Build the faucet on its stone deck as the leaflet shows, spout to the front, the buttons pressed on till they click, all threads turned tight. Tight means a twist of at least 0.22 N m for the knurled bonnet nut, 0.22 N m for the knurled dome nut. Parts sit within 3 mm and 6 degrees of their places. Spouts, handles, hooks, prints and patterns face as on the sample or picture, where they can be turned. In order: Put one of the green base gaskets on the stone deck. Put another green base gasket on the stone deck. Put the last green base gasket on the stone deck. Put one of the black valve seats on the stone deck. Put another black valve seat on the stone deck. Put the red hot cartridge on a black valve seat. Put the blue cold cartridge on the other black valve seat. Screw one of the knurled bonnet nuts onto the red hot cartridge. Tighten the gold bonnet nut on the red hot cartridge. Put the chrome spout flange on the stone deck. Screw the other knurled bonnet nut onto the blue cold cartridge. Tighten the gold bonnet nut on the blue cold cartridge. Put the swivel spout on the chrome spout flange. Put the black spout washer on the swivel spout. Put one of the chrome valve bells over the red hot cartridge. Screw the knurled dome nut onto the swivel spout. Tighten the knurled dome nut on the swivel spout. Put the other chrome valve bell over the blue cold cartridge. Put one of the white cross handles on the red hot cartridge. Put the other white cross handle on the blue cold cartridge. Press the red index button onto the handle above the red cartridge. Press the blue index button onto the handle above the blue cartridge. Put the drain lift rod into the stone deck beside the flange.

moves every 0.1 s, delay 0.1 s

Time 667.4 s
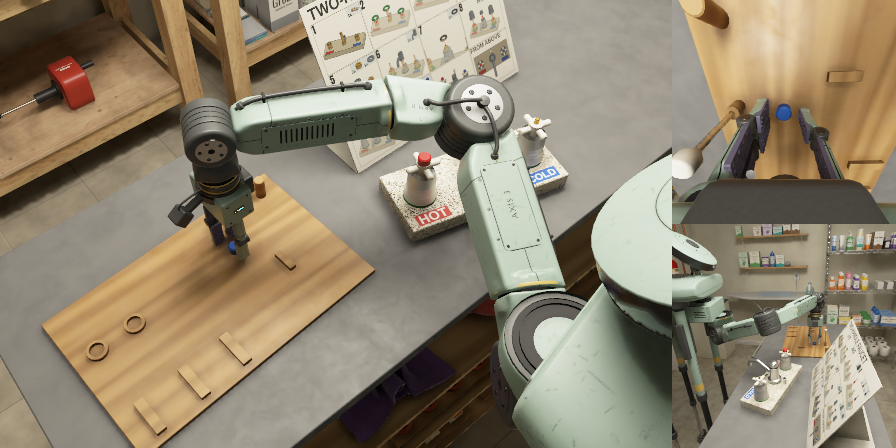C552 R458726420500600500566500425038e547671433

R500504500
hold
hold
hold
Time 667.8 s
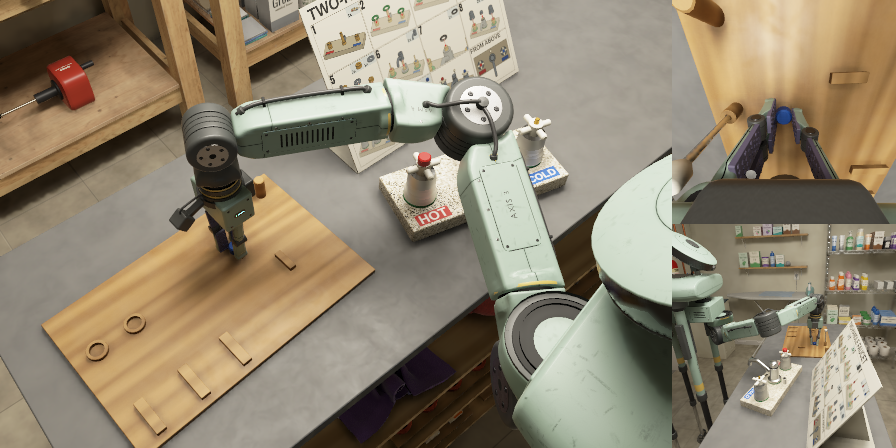C552 R458727420500600500566500425019e547672433

R502490500e502492498
R506479502e507488497
R516470506e516486497
R527468510e526486498
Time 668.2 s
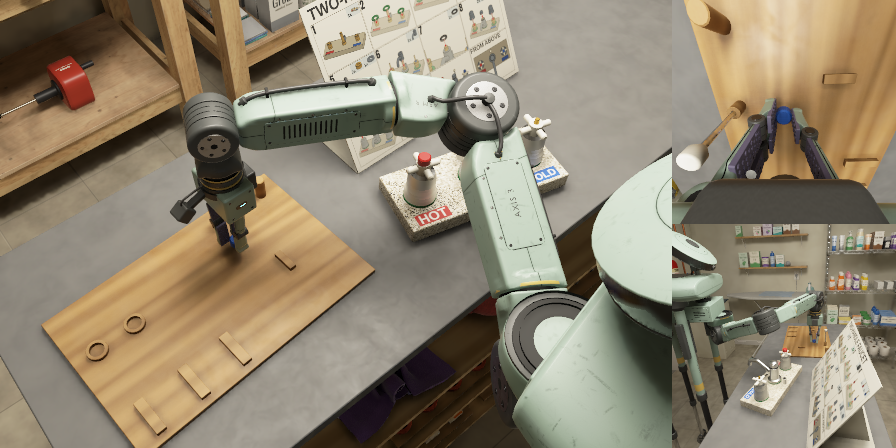C552 R460721420500600500566501425019e548669432

R537468514e536487499
R543472515e540490498
R546476517e543493497
R547479517499500499500e542495496
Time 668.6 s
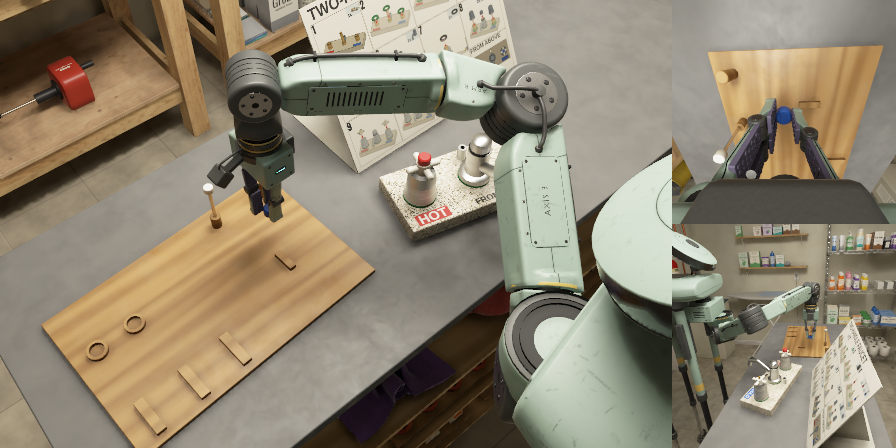C552 R476708426499600501566501425019e563664432

R547481518
R548482518
R548484518
R549485518
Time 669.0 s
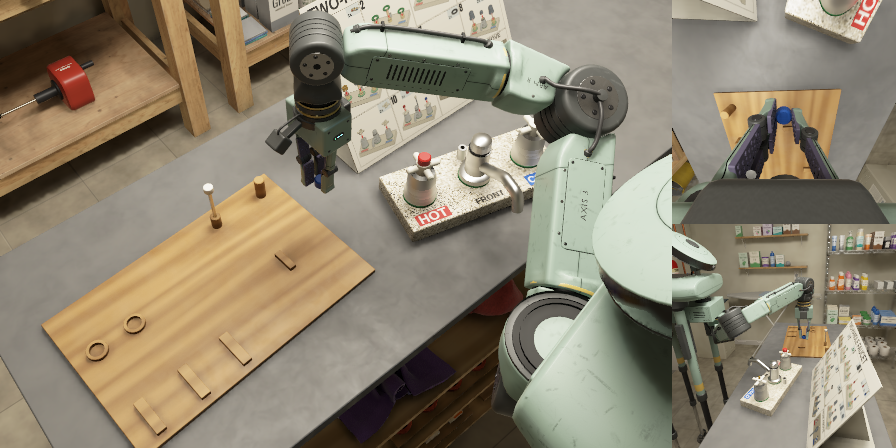C552 R496700433499600500566501425019e581663429

R550487518e540502488
R549488518e537502486
R550489519e536505486
R550489519e533507486
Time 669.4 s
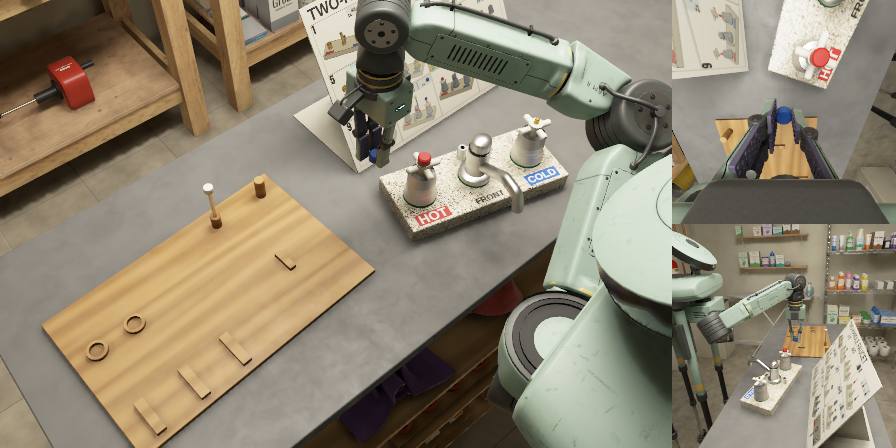C552 R517694441499600500566500425019e598664425

R550491519e532502482
R551491519e532495476
R550492518e530496477
R550494518e527497477
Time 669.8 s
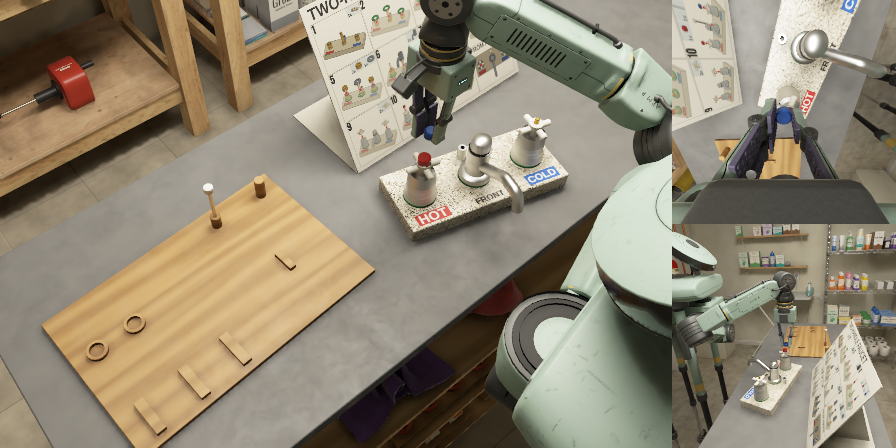C552 R539690449499600500566500425019e613665417

R550496519e524500479
R551496519e522499478
R550499519e520502481
R550502518e517501482
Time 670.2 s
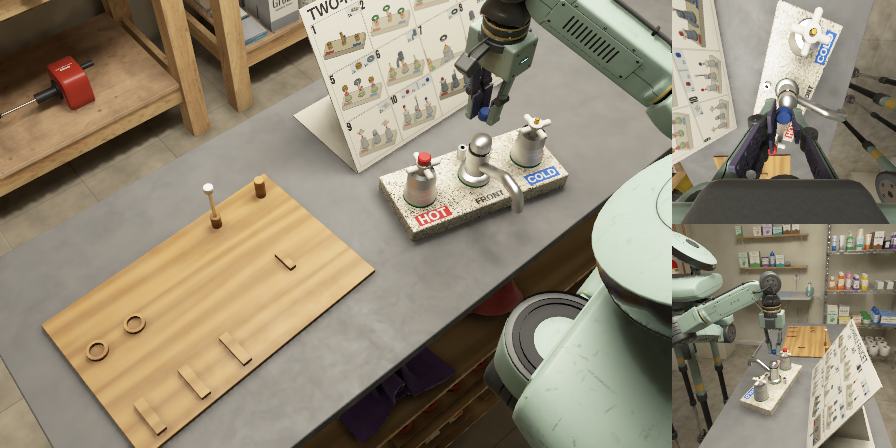C552 R560688457499600500566500425019e624665407

R548507518e516504483
R543511516e514502484
R529515511e511503488
R516516506
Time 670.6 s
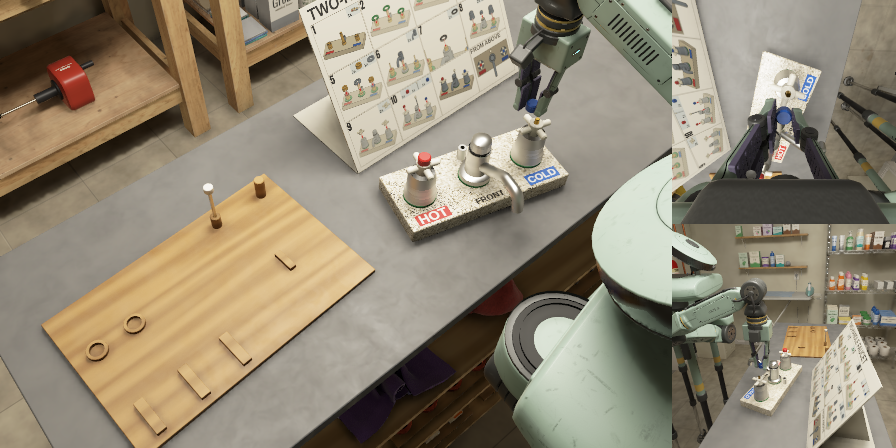C552 R580692464500600500566500425019e631666400

R505511502
hold
R500500500
hold
hold
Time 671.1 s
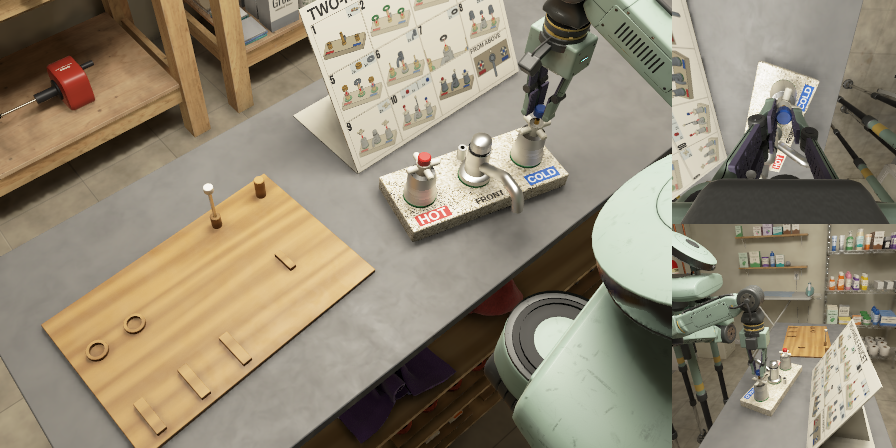C552 R582695465500600500566500425019e633668398

R499503500
R499505499
R500508499
R500510500
R500511500
